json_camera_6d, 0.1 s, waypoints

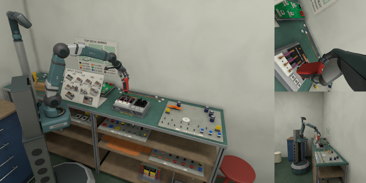R -97 -94 1461, 35 92 17, 34 -29 89, 37, tips 23 18 124, 23 69 126, 6 71 125. Base. Camera 867, 4 -89 -45
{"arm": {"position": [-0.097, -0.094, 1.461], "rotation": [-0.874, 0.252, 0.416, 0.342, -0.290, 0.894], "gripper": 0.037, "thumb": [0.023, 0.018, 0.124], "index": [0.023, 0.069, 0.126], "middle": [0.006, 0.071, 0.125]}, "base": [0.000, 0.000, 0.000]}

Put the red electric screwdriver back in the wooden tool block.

{"arm": {"position": [-0.096, -0.098, 1.457], "rotation": [-0.872, 0.244, 0.425, 0.351, -0.293, 0.889], "gripper": 0.022, "thumb": [0.020, 0.058, 0.110], "index": [0.021, 0.048, 0.118], "middle": [0.006, 0.055, 0.118]}, "base": [0.000, 0.000, 0.000]}
